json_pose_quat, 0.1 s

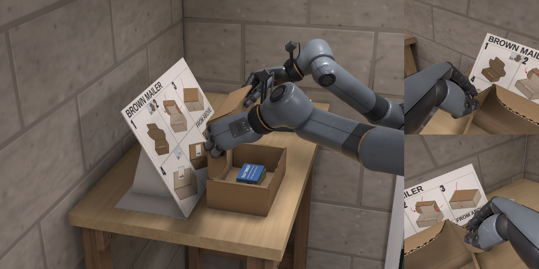R 643 -231 192, 56 52 -64, 63 -77 -8, 0, tips 16 40 124, 24 55 125, 6 54 124, -13 53 120. L 698 24 194, 28 -67 -69, -88 -47 10, 0, tips 17 -39 123, 24 -55 124, 6 -53 123, -13 -51 120. Base. Camera 598 1235 773, 10 -90 -42, -99 -10 -2
{"right": {"position": [0.643, -0.231, 0.192], "rotation": [0.176, -0.858, -0.288, -0.386], "gripper": 0.000, "thumb": [0.016, 0.040, 0.124], "index": [0.024, 0.055, 0.125], "middle": [0.006, 0.054, 0.124], "ring": [-0.013, 0.053, 0.120]}, "left": {"position": [0.698, 0.024, 0.194], "rotation": [0.243, 0.797, -0.456, 0.313], "gripper": 0.000, "thumb": [0.017, -0.039, 0.123], "index": [0.024, -0.055, 0.124], "middle": [0.006, -0.053, 0.123], "ring": [-0.013, -0.051, 0.120]}, "base": [0.000, 0.000, 0.000]}

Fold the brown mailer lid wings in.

{"right": {"position": [0.638, -0.217, 0.190], "rotation": [0.169, -0.864, -0.233, -0.413], "thumb": [0.019, 0.056, 0.117], "index": [0.023, 0.043, 0.120], "middle": [0.006, 0.050, 0.123], "ring": [-0.013, 0.052, 0.120]}, "left": {"position": [0.688, 0.013, 0.191], "rotation": [0.236, 0.817, -0.393, 0.351], "thumb": [0.019, -0.053, 0.118], "index": [0.023, -0.045, 0.120], "middle": [0.006, -0.050, 0.122], "ring": [-0.013, -0.050, 0.120]}}
